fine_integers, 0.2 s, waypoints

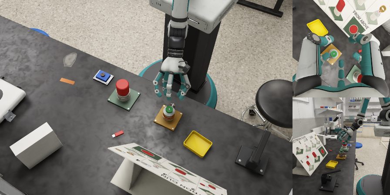R 477 235 200, 62 35 -71, 16 -93 -32, 73, tips 0 -45 147, 43 -14 146, 26 36 146, -26 36 146, -43 -14 146. Base. Camera 1033 536 1153, -43 -33 -84, -60 80 -1
47734,23503,19966,-26077,-553,-9515,7321,0,-4491,14671,4267,-1392,14645,2614,3584,14647,-2604,3614,14633,-4275,-1359,14649,0,0,0

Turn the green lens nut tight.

done
